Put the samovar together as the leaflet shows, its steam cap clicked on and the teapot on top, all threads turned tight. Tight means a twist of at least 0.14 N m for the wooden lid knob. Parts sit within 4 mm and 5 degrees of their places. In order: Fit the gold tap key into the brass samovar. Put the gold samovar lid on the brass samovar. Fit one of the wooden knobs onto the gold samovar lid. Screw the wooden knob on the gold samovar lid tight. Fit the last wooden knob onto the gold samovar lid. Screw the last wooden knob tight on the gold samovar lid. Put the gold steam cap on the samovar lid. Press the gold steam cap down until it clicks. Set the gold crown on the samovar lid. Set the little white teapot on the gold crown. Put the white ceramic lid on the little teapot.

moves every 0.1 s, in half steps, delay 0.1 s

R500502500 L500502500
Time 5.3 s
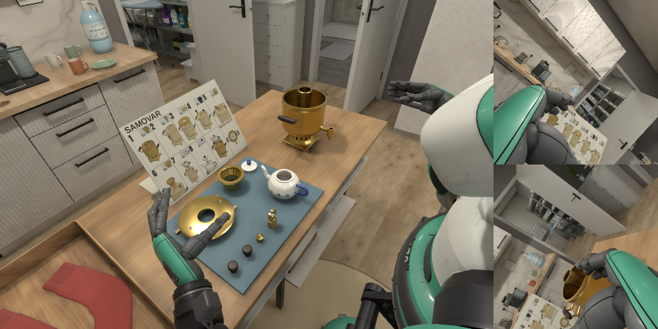C541 R601592427402498520520511597096t515488623i521606624m504606625r487607622l472604602e608656348 L470594331529496596592528473096t515512623i521394624m504394625r487393622l472396602e527650225

B501496499
B505486497
B510472495
B515459492
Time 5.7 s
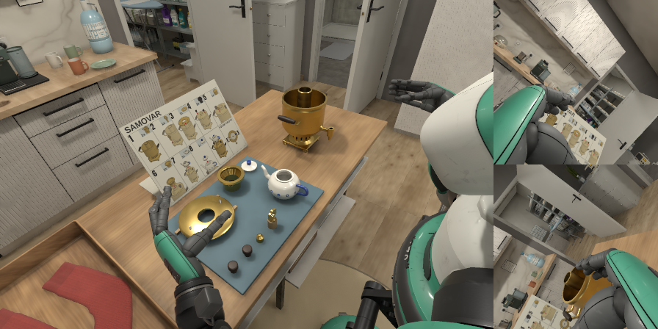C541 R602591430402498521521511597096t515488623i521606624m504606625r487607622l472604602e610656353 L471594335530495595592528472096t515512623i521394624m504394625r487393622l472396602e528650231

B518448490
B520442488
B521439488
B520441488
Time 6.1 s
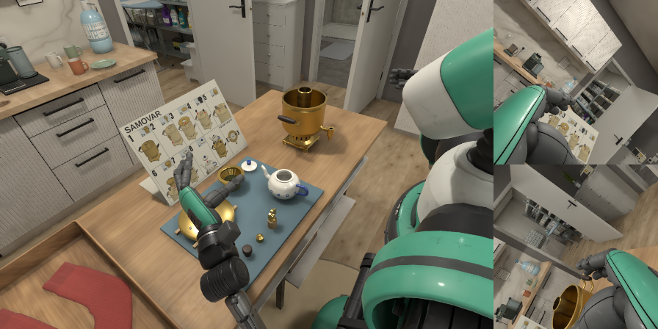C541 R613592455403498524524512596096t515488623i521606624m504606625r487607622l472604602e618656375 L479594364533496594591528469096t515512623i521394624m504394625r487393622l472396602e531650256

L498504496 B518447490
B515456491
B512468494
B507482496
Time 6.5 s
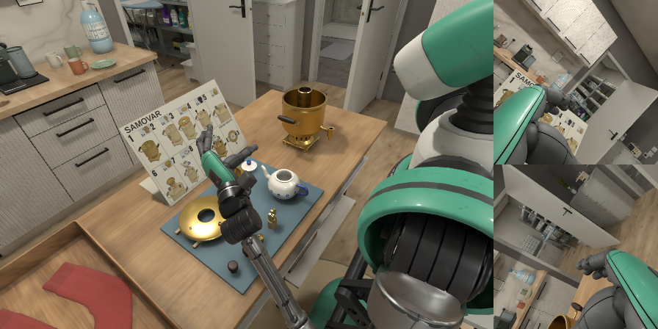C541 R622593474404498526526512596096t515488623i521606624m504606625r487607622l472604602e625656393 L486594387535496593590528467096t515512623i521394624m504394625r487393622l472396602e535650276

hold
hold
hold
hold
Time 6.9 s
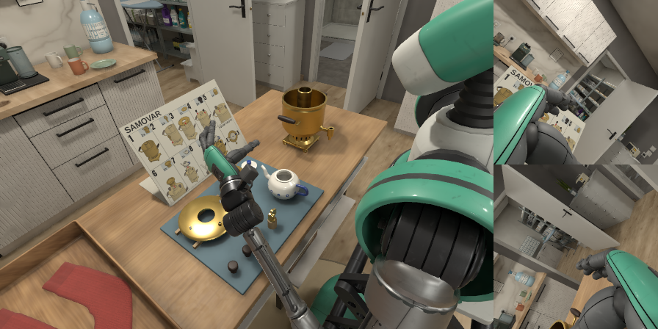C541 R622592474404498527526511596096t515488623i521606624m504606625r487607622l472604602e625656395 L486594386536496593590528467096t515512623i521394624m504394625r487393622l472396602e536650278

hold
hold
hold
hold
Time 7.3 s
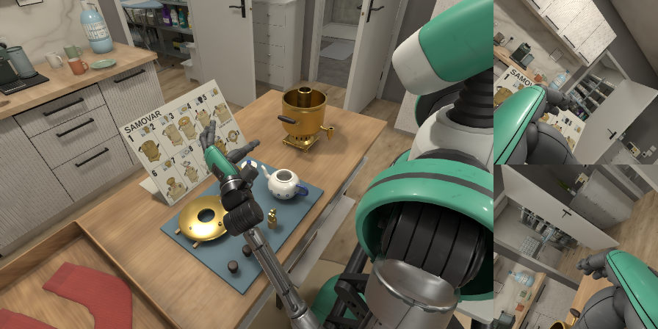C541 R623592475404498527526511596096t515488623i521606624m504606625r487607622l472604602e625656395 L486594387536496593590528467096t515512623i521394624m504394625r487393622l472396602e536650278

hold
Li499500500m500507500r500502500
Li497500500m500533494r500520501l501508504
Li495500500m501555473r501551487l503537506
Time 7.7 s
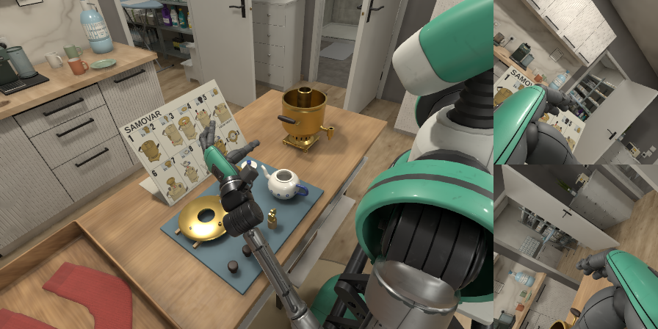C541 R622592475404498527526511596096t515488623i521606624m504606625r487607622l472604602e625656395 L486594387536496593590528467096t515512623i520394624m504406625r487399622l472397603e536650278

Li495500500m502551457r502562458l507561486
Lm502528461r502542447l506553460
Lm501509478r502515462l505527456
Lm500503492r501502486l501504474
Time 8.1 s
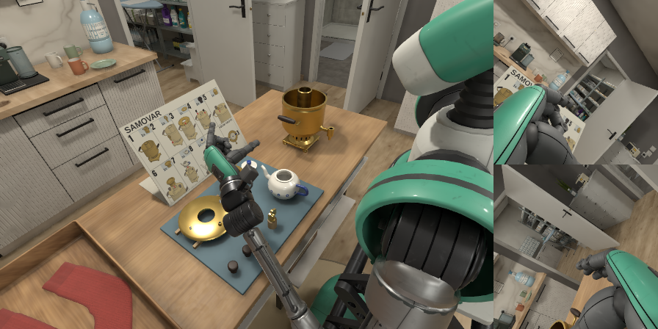C541 R622592475404498527526511596096t515488623i521606624m504606625r487607622l472604602e625656395 L486594387536496593590528467071t515512623i515395624m506456580r490460572l479462572e536650278

Lm500500494r500500498l500500491
Lr500500498
Lr500500498l500500498
Lr500500498l500500498
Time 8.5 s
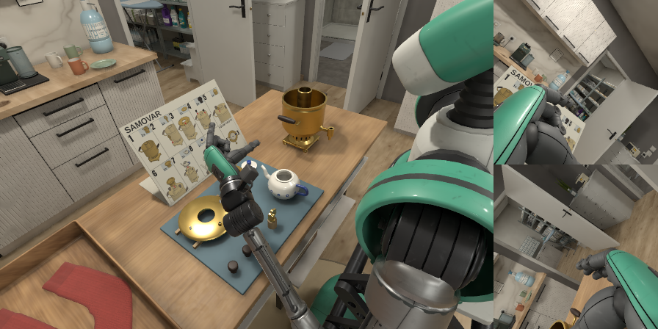C541 R622592475404498527526511596096t515488623i521606624m504606625r487607622l472604602e625656395 L486594387536496593590528467071t515512623i515395624m506456574r490460568l479461562e536650278

Lr500500498
Ll500500498
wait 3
L488514497494504503500t500496501i500510502
L475524493487508507500t500490502i500515502
L459538490479512510500t500489501i500516501
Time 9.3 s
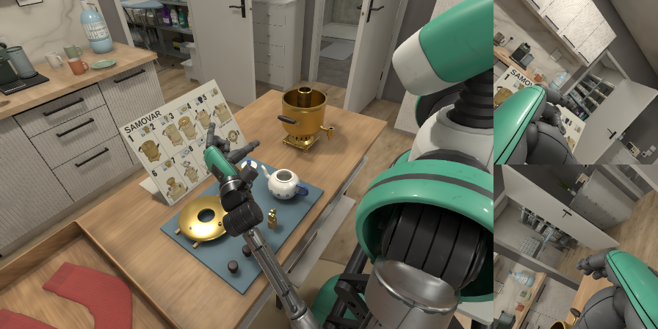C541 R623592475404498527526511596096t515488623i521606624m504606625r487607622l472604602e625656395 L485596387537499593589528465066t515510624i515400625m506456574r490460566l479461560e533648276

L447548486474514513500t500487500i500511500
L441552486470516515500t500490500i500511500
L439554484468516517500t500489500i500505500
L439554486468516517500t500489500i500504500
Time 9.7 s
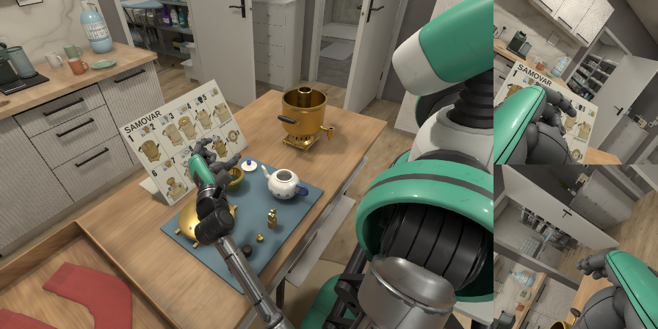C541 R622592475404498527526511596096t515488623i521606624m504606625r487607622l472604602e625656395 L475605384546519587582528451043t515495625i515417626m506456574r490460566l479461560e522642274

L439556486468518517500t500496500i500504500
L439554486468518517500t501483498i502520497m500500498r500499498l501499498
L441556486468518517500t500499500i500501500m501500500r500499500l500500499
L441556488468516517500t500488499i500509499m500500499r500500499l500500499
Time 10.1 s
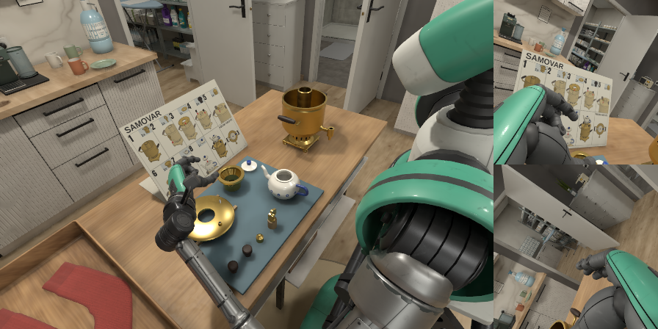C541 R622592475404498527526511596096t515488623i521606624m504606625r487607622l472604602e625656395 L463617380552543574572525435023t516482624i516430624m506456573r490460565l479461559e510635276

L441556488468516517500t499505500i499491501m500500501r500500501l500500501
L441554488468516517500
L441556488468516517500m500500501
L441556490468516517500
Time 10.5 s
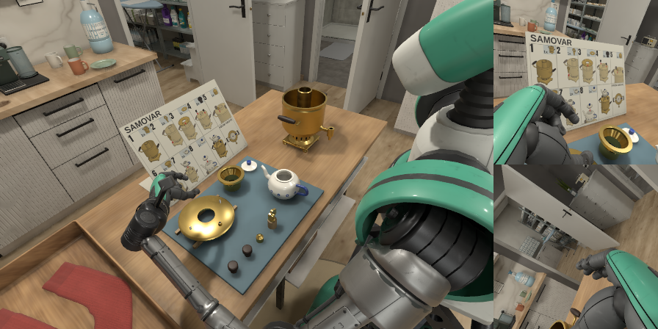C541 R622592475404498527526511596096t515488623i521606624m504606625r487607622l472604602e625656395 L451629377554563556561516422029t515484624i515423625m506456574r490460566l479461560e500628282

L443556490468516517500i500499500
L447552490468516517500
L451550491470516515500
L461538492479512512500
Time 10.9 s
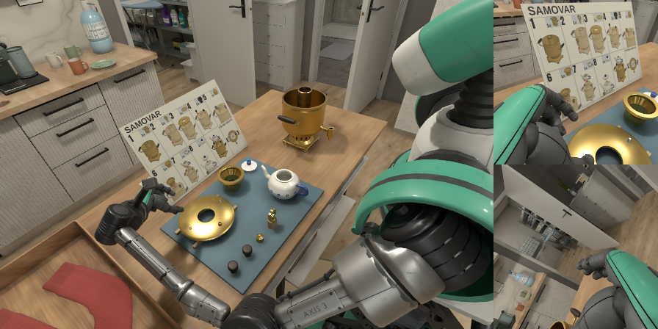C541 R622592475404498527526511596096t515488623i521606624m504606625r487607622l472604602e625656395 L440640374552578534549504413031t515485624i515421625m506456574r490460566l479461560e493620292

L474528495485508508500
L486514497
hold
hold
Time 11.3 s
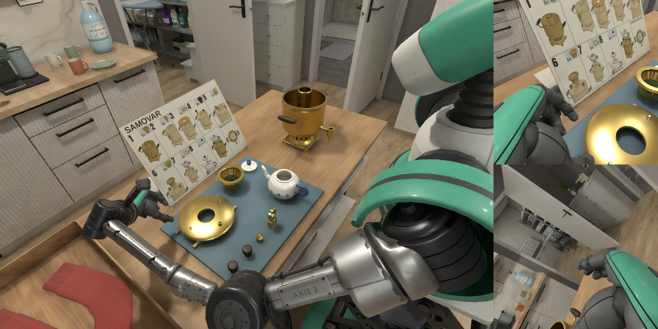C541 R622592475404498527526511596096t515488623i521606624m504606625r487607622l472604602e625656395 L435645372550583524545499411031t515485624i515421625m506456574r490460566l479461560e491617296

hold
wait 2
L500504500
hold
hold
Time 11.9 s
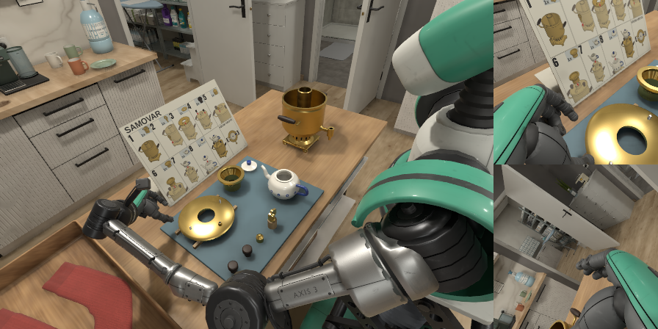C541 R622592475404498527526511596096t515488623i521606624m504606625r487607622l472604602e625656395 L435645372550583524545499411031t515485624i515421625m506456574r490460566l479461560e491617296

hold
Rm500499500
Ri498500500m500485500r500492501l500499501
Ri496500500m500453485r500462496l502480507
Ri495500500m501445465r502437471l505448498
Rm502458453r502447450l507438471
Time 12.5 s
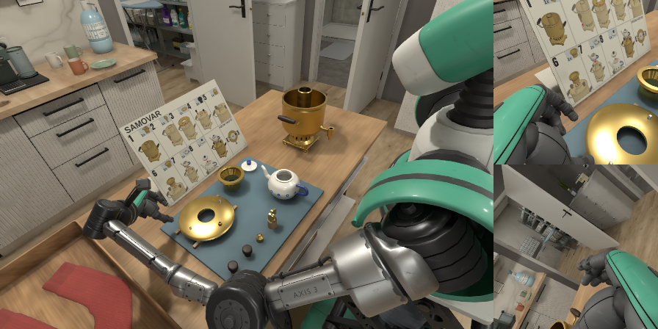C541 R622592475404498527526511596080t515488623i517606624m504561610r487566616l474580609e625656395 L435645372550583524545499411031t515485624i515421625m506456574r490460566l479461560e491617296

Ri498500500m502482464r502474451l505459452
Rr501495473l502486462
Rl500500482
hold
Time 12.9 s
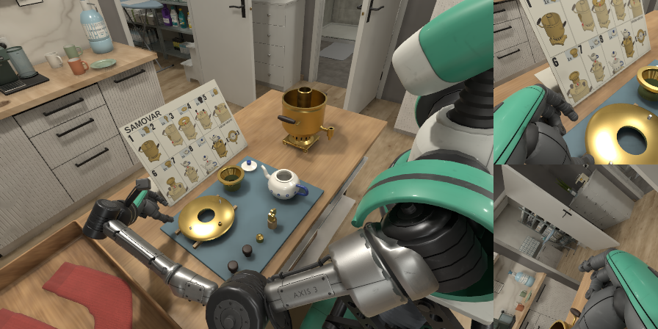C541 R622592475404498527526511596071t515488623i516605624m506543575r490540568l478538562e625656395 L435645372550583524545499411031t515485624i515421625m506456574r490460566l479461560e491617296

Rr500500498
R496502502500498500500
R488500503500496500500r500501499
R479500506500492502500
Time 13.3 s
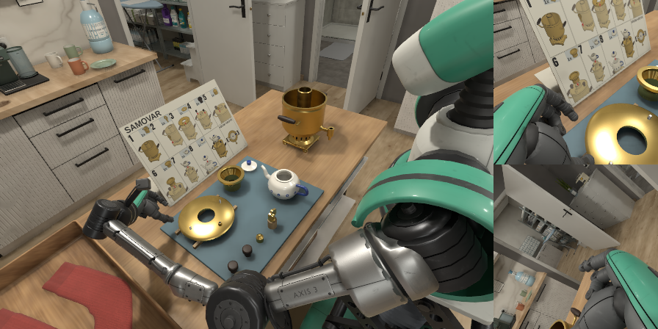C541 R621592475403498525525511596072t515488623i516606624m506543575r490540566l478538560e625656395 L435645372550583524545499411031t515485624i515421625m506456574r490460566l479461560e491617296

R469498509500490502500e498498522
R461496512500486502500e493498527
R450494513500484502500e493496531
R440494512500480502500e492496533
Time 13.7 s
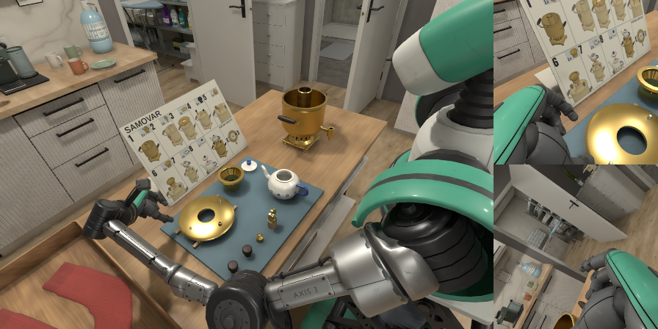C541 R614591477401497517516512598072t515488623i516606624m506543575r490540566l478538560e623656399 L435645372550583524545499411031t515485624i515421625m506456574r490460566l479461560e491617296

R430490511500476502500e492496537
R423488508500474500500e489494543
R413484505500472498500e487490545 L500502500
R403482500500470498500e485488549
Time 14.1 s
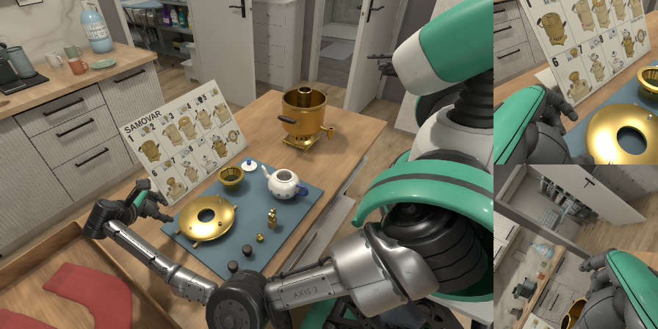C541 R598588478400497499498512599072t515488623i516606624m506543575r490540566l478538560e620655406 L435645372550583524545499411031t515485624i515421625m506456574r490460566l479461560e491617296

R396480495500468496500e483486550
R391482488501466492500e482484552
R383480480503464488500e480480554
R380482471503464486500e478478556
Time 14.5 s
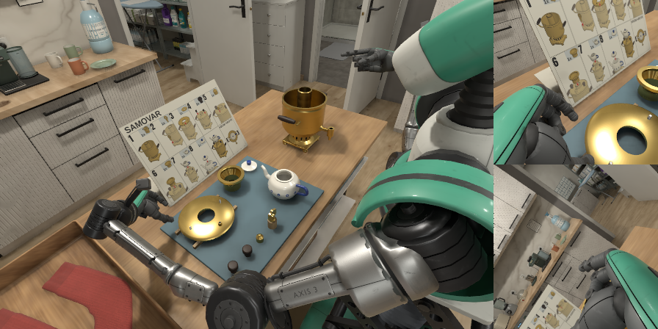C541 R576584474403502475475512596072t515488623i516606624m506543575r490540566l478538560e616652414 L435645373550583524545499411031t515485624i515421625m506456574r490460566l479461560e491617296

R377484461504464482500e478476556
R376488451506464479500e476472556
R378492441509466475500e476468558
R382500433513466471500e476466558
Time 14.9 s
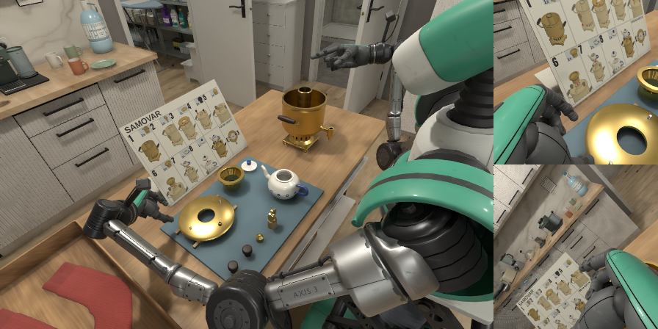C541 R551582464414516452454513588072t515488623i516606624m506543575r490540566l478538560e612647424 L435645373550583524545499411031t515485624i515421625m506456574r490460566l479461560e491617296

R389506428519468468500e478460560
R399510425526470465500
R411514424530474463500
R421516425534478463500
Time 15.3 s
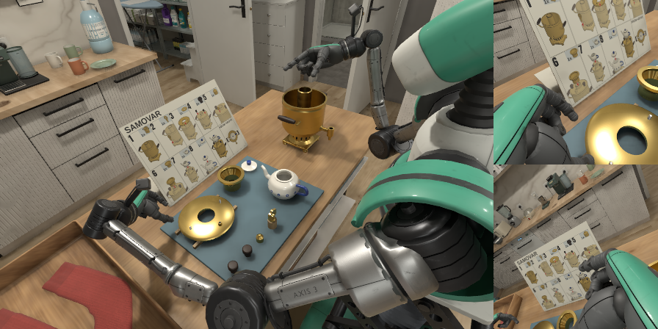C541 R531585449433544440439513578072t515488623i515606624m506543575r490540566l478538560e608639435 L435645373550583524545499411031t515485624i515421625m506456574r490460566l479461560e491617296

R427516426535484470500e478440558
R432514422535488476500e480440552
R437514415530490483500e479442544
R439514407525492491500e474446535
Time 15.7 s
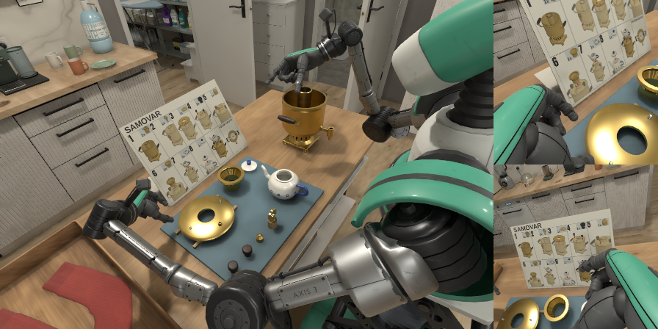C541 R518589433449568447433507574072t515488623i515606624m506543575r490540566l478538560e604628445 L435645373550583524545499411031t515485624i515421625m506456574r490460566l479461560e491617296

R442518399519492496500e473452529
R449524396514492499500e471454523
R457530397510494501500e474454519
R466538402510494501500e476456518
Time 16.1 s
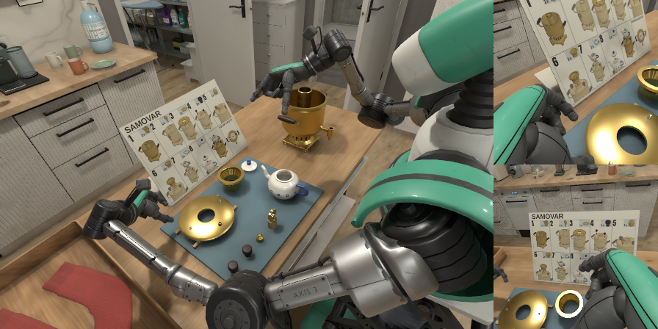C541 R507594413453575453430501571072t515488623i515606624m506543575r490540566l478538560e599620450 L435645372550583524545499411031t515485624i515421625m506456574r490460566l479461560e491617296

R475544409508492501500e480456516
R483552416508492501500e482460514
R490558425506494499500e485460512
R497562433506494499500e487462513
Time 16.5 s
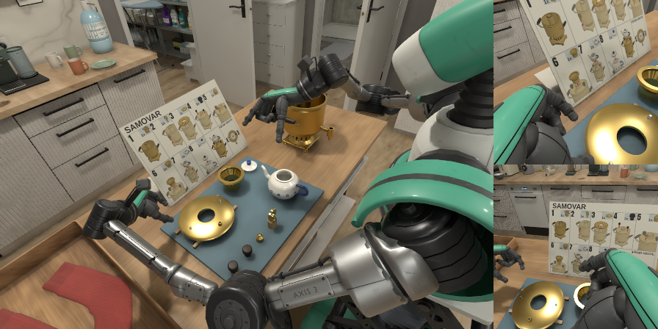C541 R503604397456578456427497568072t515488623i515606624m506543575r490540566l478538560e596612452 L435645372550583524545499411031t515485624i515421625m506456574r490460566l479461560e491617296

R502562444506494499500e491462511
R507564452504494496500e493466511
R510562461502494496500e493466509
R513562469503496494500e495470510
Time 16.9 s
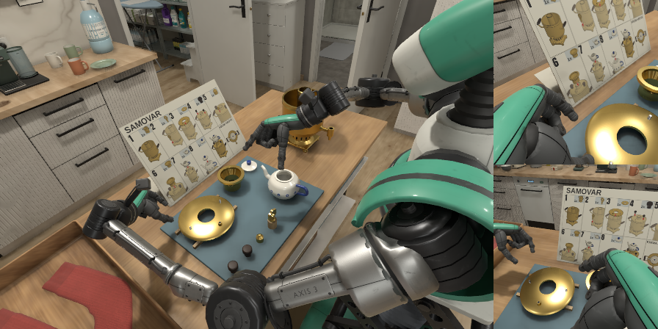C541 R505617387459580457424496565072t515488623i515606624m506543575r490540566l478538560e595606455 L435645372550583524545499411031t515485624i515421625m506456574r490460566l479461560e491617296

R515556475503496494500e495472508
R516552482503496494500e497472506
R518550486e499476506
R515544490500498496500e499478506
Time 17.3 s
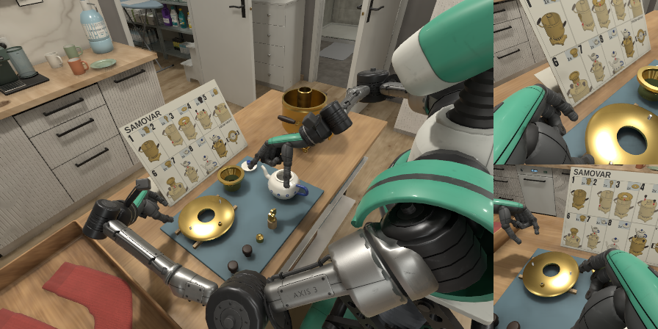C541 R508627383463582457423498564072t515488623i515606624m506543575r490540566l478538560e595601456 L435645372550583524545499411031t515485624i515421625m506456574r490460566l479461560e491617296

R515538492500498496500e498480504
R513532495500500496500e498482502
R510526497500500496500e498486502
R508518499e500488502
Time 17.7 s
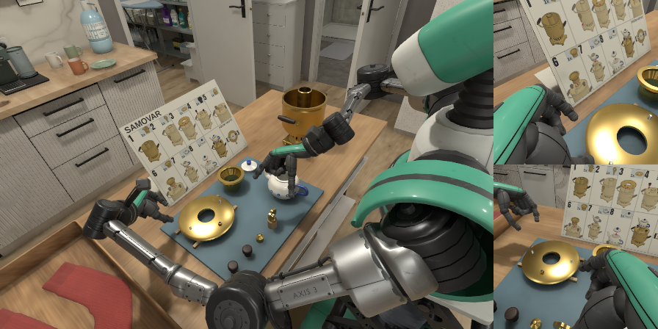C541 R510634381465583457423500563072t515488623i515606624m506543575r490540566l478538560e595599457 L435645372550583524545499411031t515485624i515421625m506456574r490460566l479461560e491617296

R506514499e500492502
hold
hold
hold
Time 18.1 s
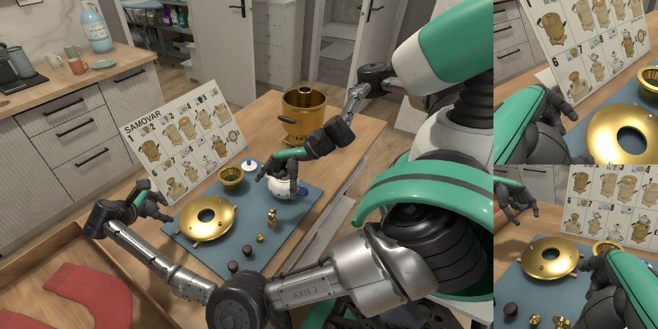C541 R511635381465584457422500563072t515488623i515606624m506543575r490540566l478538560e595598457 L435645372550583524545499411031t515485624i515421625m506456574r490460566l479461560e491617296

hold
hold
hold
R500504500
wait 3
R504518502t500504501i500497501
R506534505502500498500t500509501i500491501
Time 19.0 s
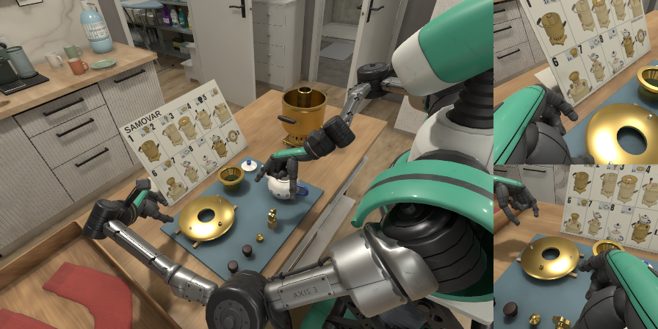C541 R511636381465584457422500563070t515489623i516605624m506543575r490540566l478538560e595599457 L435645372550583524545499411031t515485624i515421625m506456574r490460566l479461560e491617296

R507550507t500511501i500489501
R505552507t500513500i500488500
R502546500t500512500i500487500
R496532496t500513500i500487500
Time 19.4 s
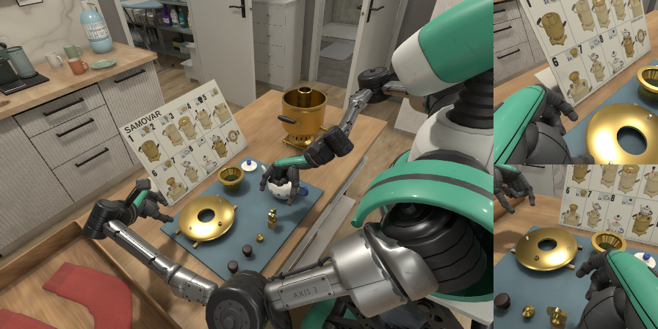C541 R512646383466584458422500563047t515504624i516589625m506543575r490540566l478538560e597603456 L435645373550583524545499411031t515485624i515421625m506456574r490460566l479461560e491617296

R497520494t500514500i500487500
Rt500513500i500488500e494492499
Rt500510500i500488500
R500500500t500509500i500489500
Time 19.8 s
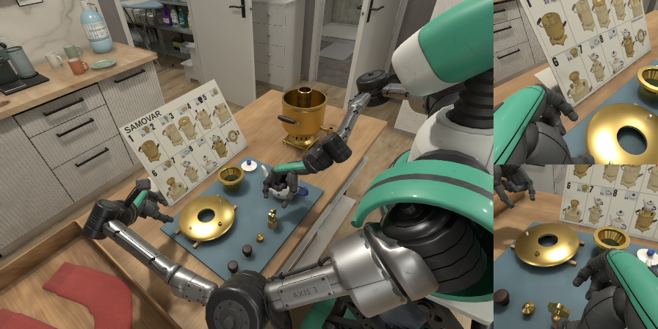C541 R512648382466584458422500563024t515519624i516573625m506543575r490540566l478538560e597604456 L435645372550583524545499411031t515485624i515421625m506456574r490460566l479461560e491617296

Rt500508500i500496500
Rt500502500i500496500
Rt500503500i499497500
Rt500502499i500497499l501501499
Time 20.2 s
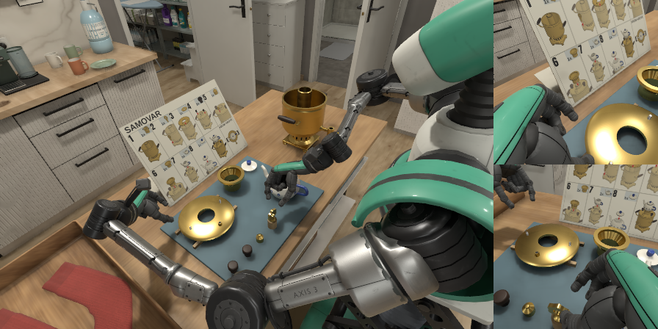C541 R512648382466584458422500563015t515525624i515567625m506543574r490540566l478538560e596604456 L435645372550583524545499411031t515485624i515421625m506456574r490460566l479461560e491617296

Rt501516496i502486496m500500498r500500498l501501498
R500506498t500502500i500498500m500501500r500499500l500500499
R497520490t499501501i499500501r500500501
R494534481498500500500t500496502i499505502m500500501r500500501l500500501
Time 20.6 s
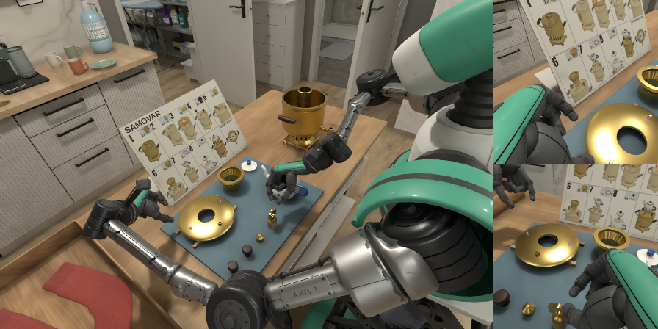C541 R512649381466584458422500563006t515531624i516562625m506544574r490540566l478539559e596605455 L435645373550583524545499411031t515485624i515421625m506456574r490460566l479461560e491617296

R490540481t500504499i500496499m500500499r500501499l500500499
R488536483t500504500i500497500m499500500r500501500l500500501
R491522489t500504500m500500501r500500501
R497510494i500499501m500500501r500500501
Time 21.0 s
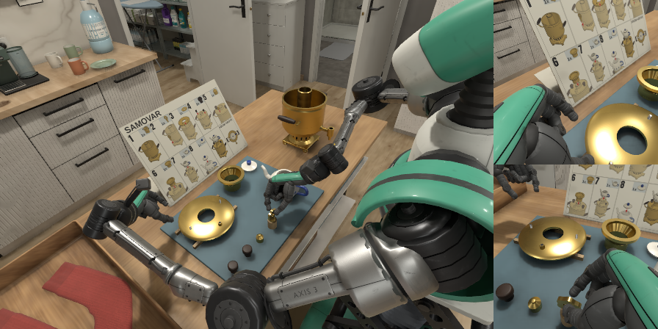C541 R510655377466584457422501563002t515534624i516560625m506544574r490541566l478539560e593609452 L435645372550583524545499411031t515485624i515421625m506456574r490460566l479461560e491617296

Rt500503501i500497501
Rt500503500i501496500l501500500
Rt500504500i501494500
Rt500505500i501494500
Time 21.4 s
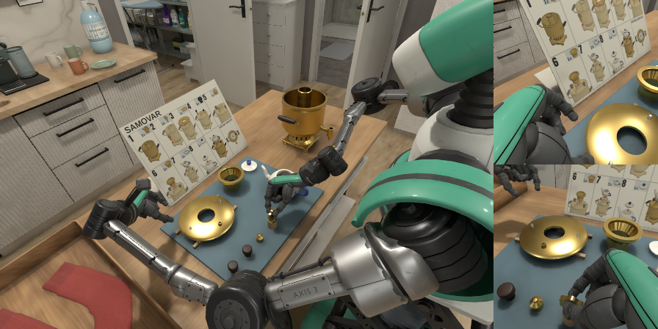C541 R509656377466584458422501563000t515537625i516556626m506544575r490541566l479539560e593609452 L435645372550583524545499411031t515485624i515421625m506456574r490460566l479461560e491617296

Rt500501499i500498499
Rt500505498i501495497m500500499r500500499l500500499
Rt501509496i502490495m500500497r500500497l500500497
R500488500t501513496i502490495l501500497
